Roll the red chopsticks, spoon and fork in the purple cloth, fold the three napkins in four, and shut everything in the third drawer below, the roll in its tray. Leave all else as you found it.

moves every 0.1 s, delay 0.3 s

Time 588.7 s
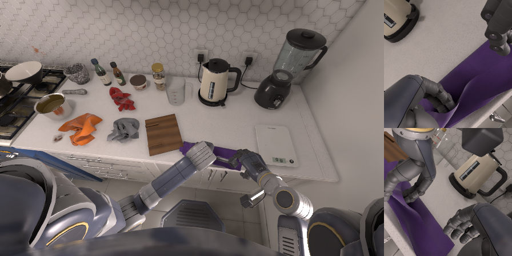C557 R547644296493597525473474593050t515514624i521579625m504579625r487580621l472581610e542607185 L514654306496599483474483405029t515475624i524431625m506431625r490460566l479461560e447629252 E506557

R508499499 L500504499t500498501i500503501m500503501r500500501
R508500499 L499503499t500497500i500504500m500504500
R508500499 L499502500t500497500i500505500m500505500
R507500499 L500501500t500496500i500506500m500505500
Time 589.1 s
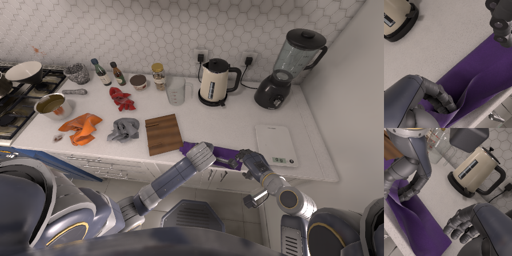C557 R549644296493597525473474593050t515514624i521579625m504579625r487580621l472581610e543608186 L514655306496599483474483405020t515470624i524436625m506435625r490460566l479461560e446629252 E506557

R507500499 L500501501i500505500m500505500
R507500499 L500500501t500496500i500506500m500505500
R507499499 L500500501t500496500i500506500m500505500
R506499499 L500500501t500496500i500506500m500505500
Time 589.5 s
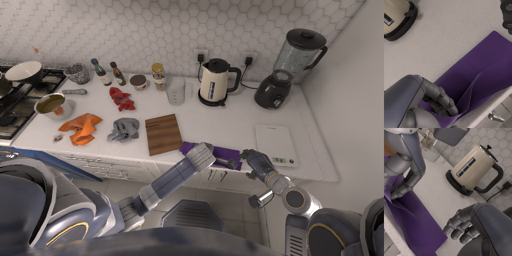C557 R553644296492597525473474593050t515514624i521579625m504579625r487580621l472581610e543609187 L514656306495599483474483405011t515466624i524441626m506441625r490460566l479461560e446629251 E506557

R504499499 L500500501t500496500i500506499m500505500
R503500499 L500500501t500496500i500506499m500505500
R502500499 Lt500495500m500506500
Lt500493500
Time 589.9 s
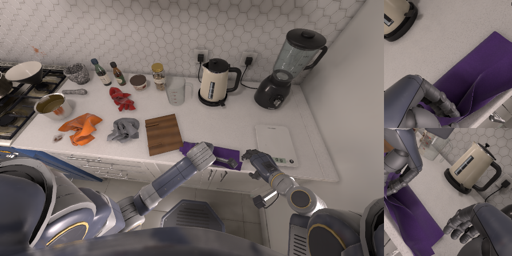C557 R556644295492597525473474593050t515514624i521579625m504579625r487580621l472581610e544610188 L514656307496599483474483405000t515462624i524448626m506447625r490460566l479461560e446629251 E506557

Lt500492499
Lt500490497i498504499m499505497r500500499l500500499
Lt501484494i497508497m498509495r500500497l500500498
Lt502478491i496511496m498512493l500500497
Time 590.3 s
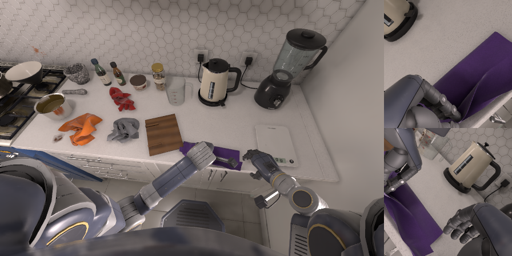C557 R557644295493597525473474593050t515514624i521579625m504579625r487580621l472581610e544610188 L514656307496599483474483405000t515461626i525450625m507450627r490460566l479461560e447629252 E506557

Lr500500497
Lr500500497l501500497
Lr500500497
Lr500500497l501499498
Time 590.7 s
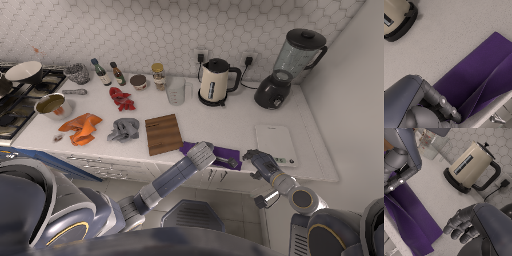C557 R557644295493597525473474593050t515514624i521579625m504579625r487580621l472581610e544610188 L514656307496599483474483405000t514459625i525452625m504452626r490460564l479461557e447629252 E506557

Lr500500497l500500498
L500499498l500500498
L499497497501501500500r500499497l500500498
L499495496503502499500l500499498
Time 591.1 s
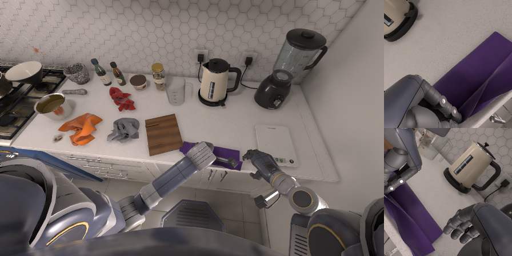C557 R557644295493597525473474593050t515514624i521579625m504579625r487580621l472581610e544610188 L514656307496599483474483405000t514459625i526452625m504452625r490460560l479460554e447629252 E506557

L499494495504502499500
L498493494505502499500r500499499l500499499
L498493493505503499500l500499499
L498494492505503498500r499498499
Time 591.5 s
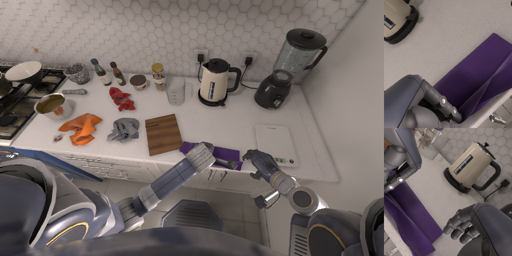C557 R557644295493597525473474593050t515514624i521579625m504579625r487580621l472581610e544610188 L514655306496599486472486405000t514459625i526452625m504452625r490459557l479460552e446629251 E506557

L498496491506503498500l500499500
L498498489506503498500
L497499488506502498500
L497500488506502498500
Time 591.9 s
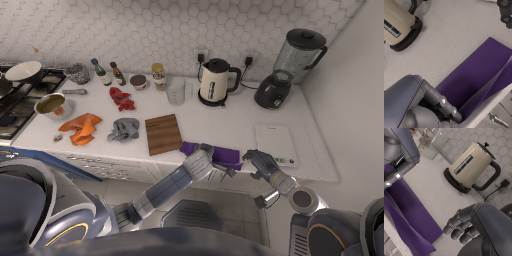C557 R557644295493597525473474593050t515514624i521579625m504579625r487580621l472581610e544610188 L513652303498600495467495406000t514459625i526452625m504453625r490458556l478459551e442629245 E506557

L497499489506502498500
L498499492504502498500
L499500495
L499500497501501499500
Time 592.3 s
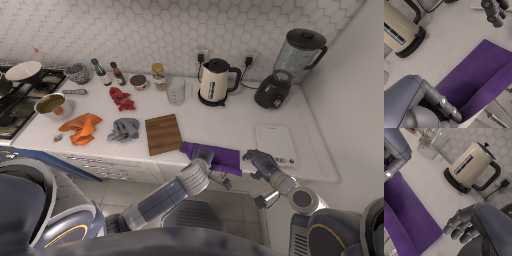C557 R557644295493597525473474593050t515514624i521579625m504579625r487580621l472581610e544610188 L512652299501600504464504407000t514459625i526452625m504453625r490457556l478458551e436628238 E506557

L499500499
hold
hold
hold
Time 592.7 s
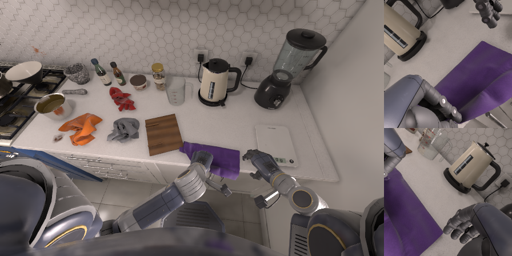C557 R557644295493597525473474593050t515514624i521579625m504579625r487580621l472581610e544610188 L512652297503600506463507407000t514459625i526452625m504453625r490457556l478458551e434627235 E506557

hold
hold
hold
hold
